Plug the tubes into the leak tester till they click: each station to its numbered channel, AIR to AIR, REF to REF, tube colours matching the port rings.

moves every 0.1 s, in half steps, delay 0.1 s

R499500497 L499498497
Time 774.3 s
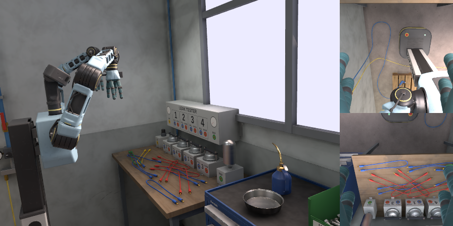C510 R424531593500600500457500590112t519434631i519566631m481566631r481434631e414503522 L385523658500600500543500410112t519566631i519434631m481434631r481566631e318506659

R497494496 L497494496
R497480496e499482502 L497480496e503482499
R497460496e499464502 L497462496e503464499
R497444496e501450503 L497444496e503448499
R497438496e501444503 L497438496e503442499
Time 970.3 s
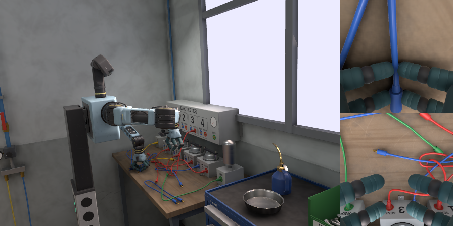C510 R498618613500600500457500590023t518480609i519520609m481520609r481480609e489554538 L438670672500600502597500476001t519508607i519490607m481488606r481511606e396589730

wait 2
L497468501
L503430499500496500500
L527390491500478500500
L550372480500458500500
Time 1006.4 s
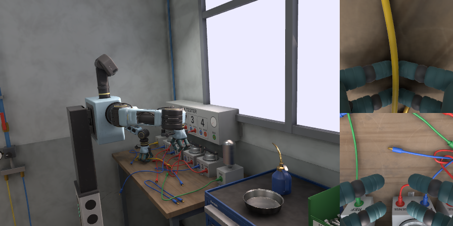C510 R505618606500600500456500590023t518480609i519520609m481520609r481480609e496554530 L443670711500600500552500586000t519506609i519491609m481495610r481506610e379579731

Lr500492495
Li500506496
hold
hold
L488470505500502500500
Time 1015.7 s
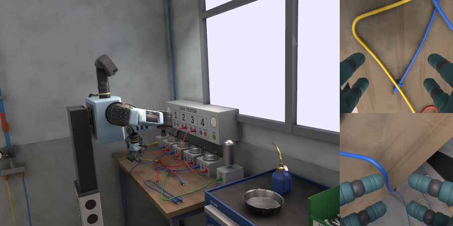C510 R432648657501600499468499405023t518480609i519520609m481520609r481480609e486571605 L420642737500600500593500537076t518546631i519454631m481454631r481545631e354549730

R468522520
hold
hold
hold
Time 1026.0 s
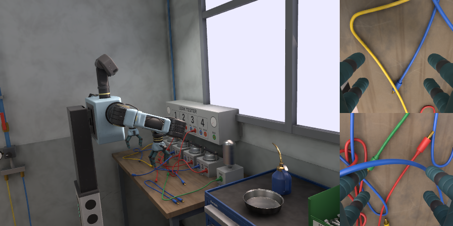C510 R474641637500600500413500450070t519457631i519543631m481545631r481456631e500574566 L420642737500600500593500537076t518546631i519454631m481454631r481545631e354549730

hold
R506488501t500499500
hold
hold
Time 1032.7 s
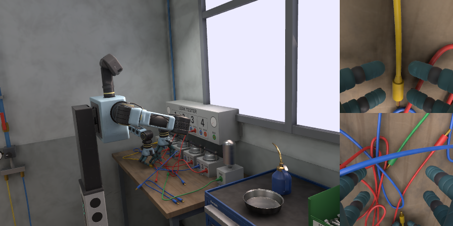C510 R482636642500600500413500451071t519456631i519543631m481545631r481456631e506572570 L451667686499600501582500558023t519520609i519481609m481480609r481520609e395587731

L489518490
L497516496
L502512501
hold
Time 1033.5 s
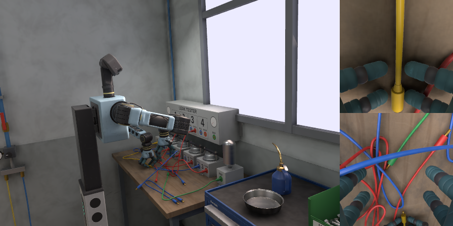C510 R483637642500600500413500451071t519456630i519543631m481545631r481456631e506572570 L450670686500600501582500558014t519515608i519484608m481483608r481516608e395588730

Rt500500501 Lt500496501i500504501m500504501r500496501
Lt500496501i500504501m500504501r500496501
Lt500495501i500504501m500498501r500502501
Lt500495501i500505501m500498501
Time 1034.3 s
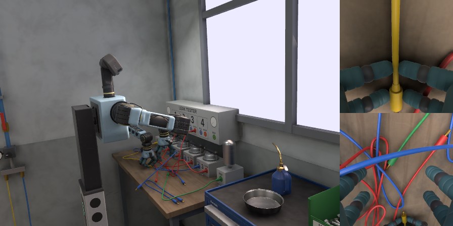C510 R483636642500600500413500451071t518456631i519543631m481545631r481456631e506572570 L450670686499600502582500558003t519509609i519490609m481486608r481514608e395588730

Lt500482482i500524472m500524474r500476474
hold
Rt500500499 Lt500483483i500524473m500523476r500477475
hold
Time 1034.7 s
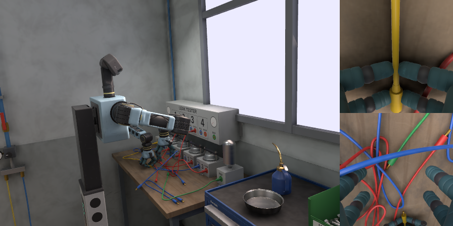C510 R483636642500600500413500451071t518456631i519543631m481545631r481456631e506572570 L450670686499600502582500558002t519508608i519490608m481488607r481512607e395589730

hold
hold
Rt500499500
L496486498
L497452501
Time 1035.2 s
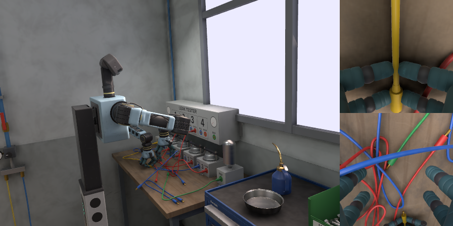C510 R483636642500600500413500451071t518456631i519543631m481545631r481456631e506572570 L450670686499600501582500558002t519508608i519490608m481488607r481512607e395588730

L498414513500492500500
L500382531500482500500
L502372556500468500500
L504374584500456500500
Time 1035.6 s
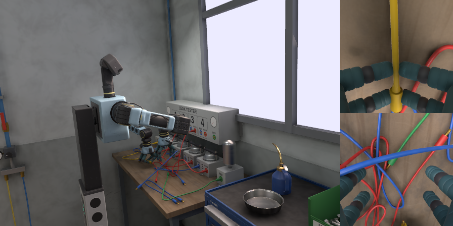C510 R483636642500600500413500451072t518456631i519543631m481545631r481456631e506572570 L450660687499600501580500560002t519508608i519490608m481488607r481512607e393584732

Rt500500501 L504384606499446502500
L505396622499436502500
Rt500501501 L506402631499430502500
L506406634500424500500
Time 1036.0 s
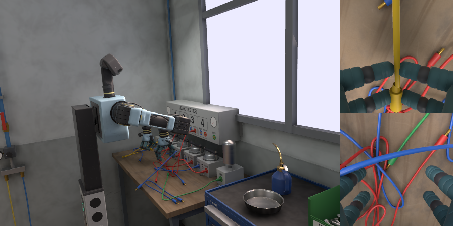C510 R482636642500600500413500451072t518455631i519543631m481545631r481456631e506572570 L451642702499600501561500579002t519508608i519490608m481488607r481512607e385573737

L508408635500422500500
L513410635502422501500
Rt501500499 L522412635502422501500
L533416634503422499500
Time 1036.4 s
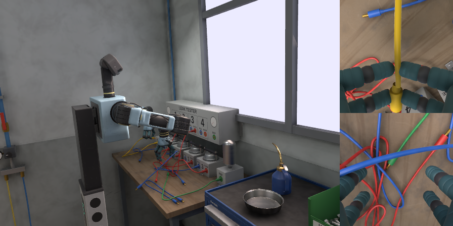C510 R482636642500600500413500451071t518456632i519543631m481545631r481456631e506572570 L452628724499600500524501597002t519508608i519490608m481488607r481512607e378564739

L548422632501426498500
L560430629501430498500e566506505
L572440623500438500500e589508503
L580452619502446501500
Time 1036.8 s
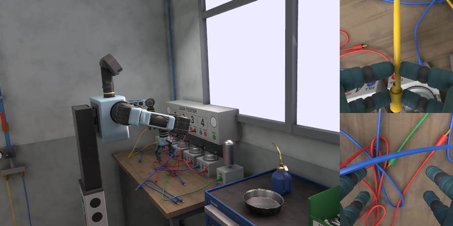C510 R482636642500600500413500451071t519456631i519543631m481545631r481456631e506572570 L459616745499600499484501599002t519508608i519490608m481488607r481512607e383563739

Rt499499500 L584472603504458502500
L580498578504472500500
L564512551504484500500
hold
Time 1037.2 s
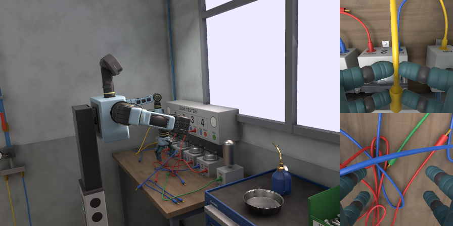C510 R483636642500600500413500451071t519456631i519543631m481545631r481456631e506571570 L471610762499600498459502591002t519508608i519490608m481488607r481512607e399564739

L518506509
hold
L501500498
hold
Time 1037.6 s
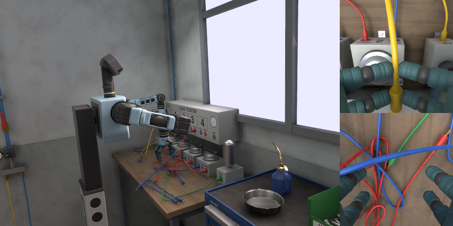C510 R483636642500600500413500451072t518456631i519543631m481545631r481456631e506571570 L476612766499600499456501590002t519508608i519490608m481488607r481512607e405564737

hold
Rt501500500
hold
hold
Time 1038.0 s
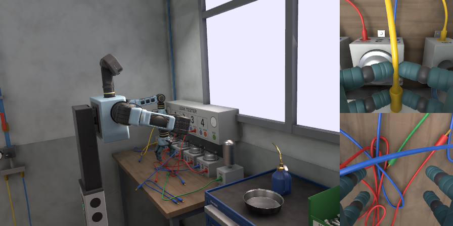C510 R483636642500600500413500451072t518456631i519543631m481545631r481456631e506571570 L476612766499600499457500590002t519508608i519490608m481488607r481512607e406564737

Rt500501500
L500498496
L504498497501500498500
L506498496502502496500
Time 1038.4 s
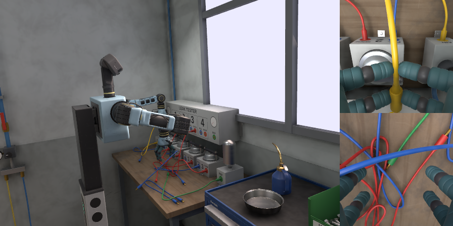C510 R482636642500600500413500451071t519456631i519543631m481545631r481456631e506571570 L476612766499600500457500590002t519508608i519490608m481488607r481512607e406564737

L508496497503502495500
L508496497
L512498499
L513498502
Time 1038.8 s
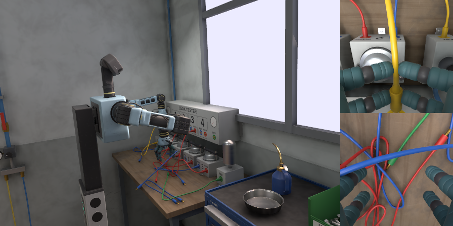C510 R483636642500600500413500451071t519456631i519543631m481545631r481456631e506571570 L478612766501600500457500590002t519508608i519490608m481488607r481512607e406565737

L516498503
Rt500499500 L515496505
L516496503
Rt500499501 L516498503504500497500
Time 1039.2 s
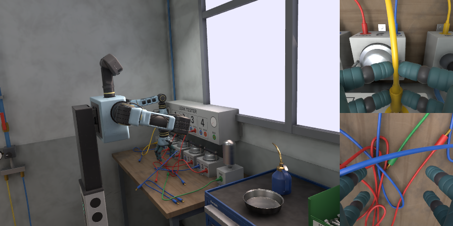C510 R483636642500600500413500451071t519456631i519543631m481545631r481456631e506571570 L480612767502600500457500590002t519508608i519490608m481488607r481512607e409564737

L518498504504500495500
L522500506503500493500
L525500508
L523498507
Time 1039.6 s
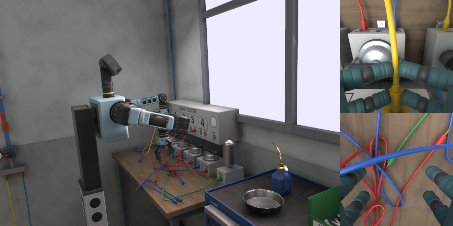C510 R482636642500600500413500451072t519455632i519543631m481545631r481456631e506571570 L482612768503600502457500590002t519508608i519490608m481488607r481512607e411564736

Rt500501499 L525498508
L527498509
hold
hold
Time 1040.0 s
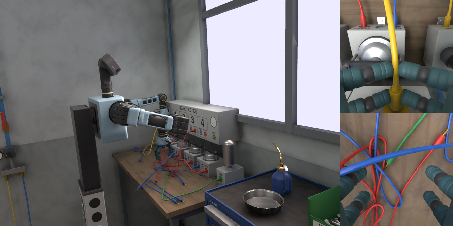C510 R481636642501600500413501450071t519456631i519543631m481545631r481456631e506572570 L483612769505600502457500590002t519508608i519490608m481488607r481512607e412564735

hold
hold
hold
R486520502 L507498499
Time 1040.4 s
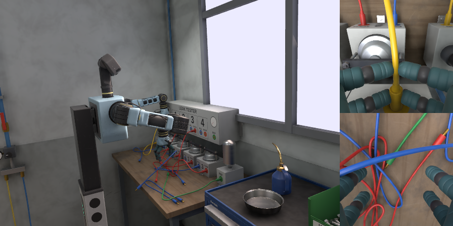C510 R481636642501600500413501451071t519456631i519543631m481545631r481456631e506572570 L483612769505600503457500590002t519508608i519490608m481488607r481512607e413564735

R465536503 L498498495t500488488i500519481m500518482r500481482
R448554502t499499500 L496498494t500499496i500506494m500506494r500494494
R443562499 L497498492t500509501i500492501m500494501r500506501
R445570498 L497498492t500511502i500489502m500492502r500508502
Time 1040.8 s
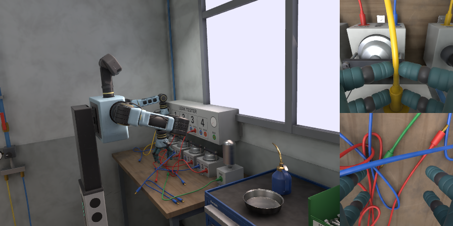C510 R478640642500600500413500451071t518456631i519543631m481545631r481456631e505574572 L483612769506600503457500590002t519509608i519491607m481488607r481512607e411565736

R451574496 L495496491t500511503i500487503m500491503r500508503
R460574496t501500500 L489488490t500505501i500493501m500495502r500506502
R469568496 L480478490t500501500i500498501r500502501
R479548497 L465458485i500501500
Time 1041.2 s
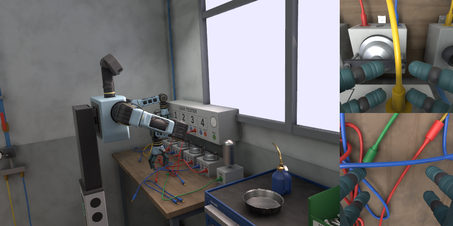C510 R470652643500600499413500451072t518456631i519543631m481545631r481456631e502580575 L483612768505600502457500590024t519520610i519480609m481480609r481520609e410565736

L449446478i500501500r500499500
L422466469498500504500m500501500
R497502496 L394498462497500505500
L380534460496500509500
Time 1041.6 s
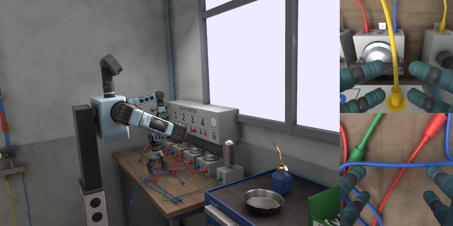C510 R468658643500600500413500451072t519456631i519543631m481545631r481456631e501583576 L476606766505600503457500590023t519520609i519480609m481480609r481520610e402563738

L377554461495500511500
L389560464
L406554468
L436538476
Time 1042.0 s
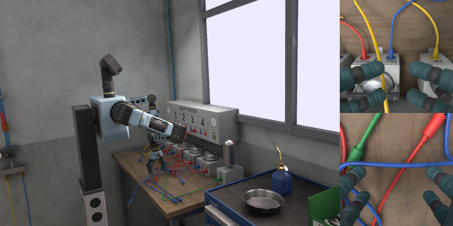C510 R467658642500600500413500451072t519456631i519543631m481545631r481456631e500584576 L458612760501600501457499590023t519520609i519480609m481481609r481520610e384562740

hold
hold
hold
hold
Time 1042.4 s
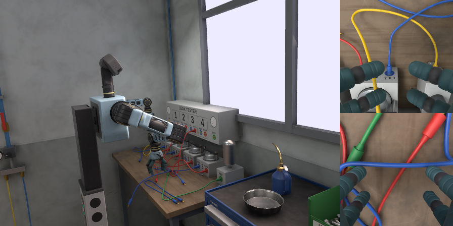C510 R468658642500600500413500451072t519456631i519543631m481545631r481456631e501584576 L450617758500600500457500590023t519520609i519480609m481481609r481520610e376560739

L497498496499498502500
hold
L499498497
L499498497500500500500
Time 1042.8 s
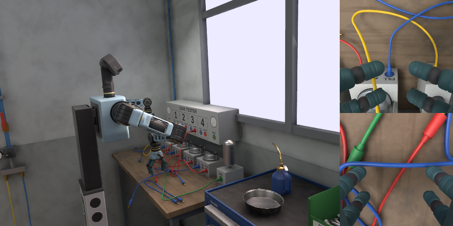C510 R468658642500600500413500451072t519456631i519543631m481545631r481456631e501584576 L450617758499600500457500590023t519520609i519480609m481481609r481520610e376560739

hold
hold
hold
hold
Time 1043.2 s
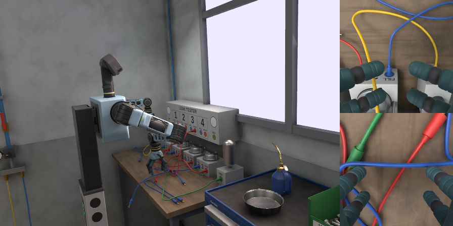C510 R468658642500600500413500451072t519456631i519543631m481545631r481456631e501584576 L450617758499600500457500590023t519520609i519480609m481481609r481520610e376560739

hold
hold
hold
hold
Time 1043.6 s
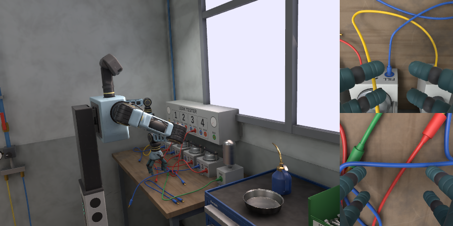C510 R468658642500600500413500451072t519456631i519543631m481545631r481456631e501584576 L450617758499600500457500590023t519520609i519480609m481481609r481520610e376560739

hold
hold
hold
hold
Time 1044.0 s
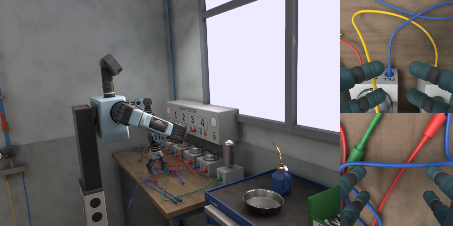C510 R468658642500600500413500451072t519456631i519543631m481545631r481456631e501584576 L450617758499600500457500590023t519520609i519480609m481481609r481520610e376560739

R499474488500488500500t500503496i500497494m500496494r500504494 L514498467
R500452478500474500500t500513485i500485482m500484482r500515482 L531498435
R499444464500452500500t500515482r500515482 L549498399e536514504
R499452455500430500500t500512485i500488485m500488485r500512485 L559498377501500498500
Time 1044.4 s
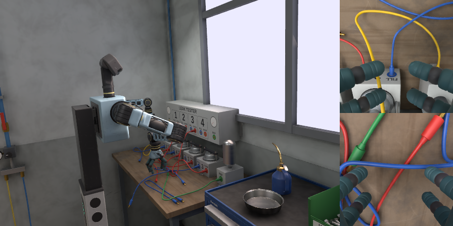C510 R467655641500600500415500447062t519461626i519539626m481539626r481461626e501582575 L452617754499600500457500590023t519520609i519480609m481481609r481520610e377561739

R498466453499416502500t500508491i500493491m500492491r500508491 L564498367
R498474453499408502500t500508495i500492494m500492494r500508495 L564498367
R498480454499406502500t500505498i500496498m500496498r500504498 L558498379
R497482456499404502500t500501499i500498499m500498499r500502499 L549500399
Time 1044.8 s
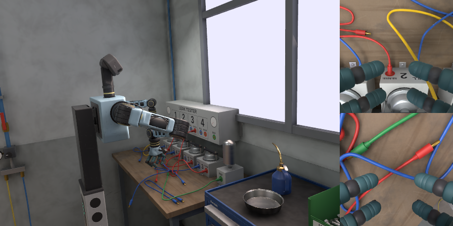C510 R468649635500600500443500418034t519475610i519525611m481525611r481475611e505576570 L462617735500600500457499590023t519520609i519480609m481481609r481520610e385564739

R498484454499404502500t500503499i500496499m500496499r500504499 L531498431
R498486454499404502500i500496498m500496498r500504498 L516498461
R497486450499404502500t500505497i500494496m500494496r500507496
R496484443500408500500t500501499i500498499m500498499r500502499
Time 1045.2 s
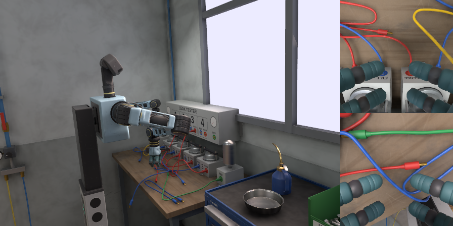C510 R467646628500600500491500400026t519479609i519521609m481521609r481479609e507570566 L468617723500600500457499590023t519520609i519480609m481481609r481520610e393568739

R496482434500426500500t500500501i500500501m500500501r500500501
R496480429500446500500r500498502e502464441
R496484443e500472453
hold
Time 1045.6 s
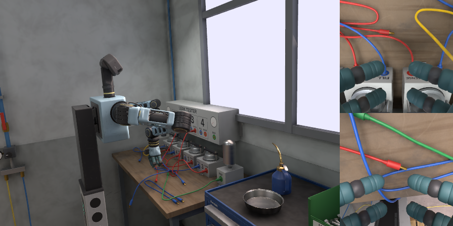C510 R467644619500600500534500406023t519480609i519519608m481519608r481481609e508565558 L468617722500600500457500590023t519520609i519480609m481481609r481520610e394568739

hold
hold
hold
hold
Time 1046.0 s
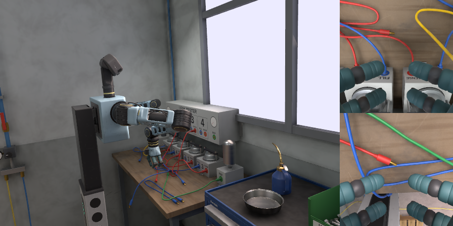C510 R467642615500600500540500408023t519480609i519520609m481520609r481480609e508562555 L468617722500600500457500590023t519520609i519480609m481481609r481520610e394568739

B500501500
B500509500
B500522500
B500536500
